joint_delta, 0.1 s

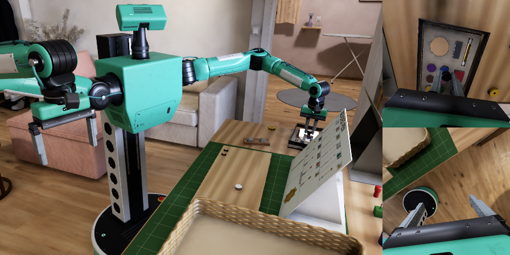R joints 1 112 13 102 115 -98 17, 445 -531 305, 0 0 -100, 0 -100 0, 110. L joints 106 61 -119 77 100 -80 -62, 627 532 59, -4 2 -100, -97 -25 3, 21. Torso joints 536. Base. Camera 1054 -788 624, -61 68 -40, 74 67 1

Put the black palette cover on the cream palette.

L495500501500498505500479 B500500500
